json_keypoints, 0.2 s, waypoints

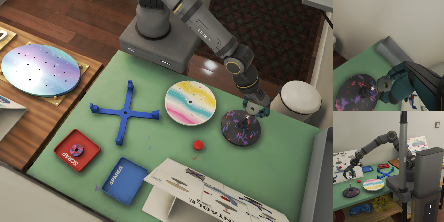R 281 473 157, 0 0 -100, 12 99 0, 35, tips 12 13 104, 17 62 105, 2 61 105. Base. Camera 759 361 851, -44 -18 -88, -42 91 3
{"arm": {"points": [281.0, 473.9, 276.6, 277.7, 446.0, 156.7, 284.3, 500.8, 156.5], "thumb": [11.9, 13.4, 104.3], "index": [17.3, 61.7, 105.0], "middle": [2.4, 60.8, 105.1]}, "base": [0.0, 0.0, 0.000]}

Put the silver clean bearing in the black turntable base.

{"arm": {"points": [277.0, 476.7, 250.8, 275.1, 455.7, 130.9, 278.9, 496.4, 130.7], "thumb": [14.6, 46.5, 93.3], "index": [16.8, 39.0, 98.0], "middle": [3.7, 48.8, 101.0]}, "base": [0.0, -0.1, 0.000]}
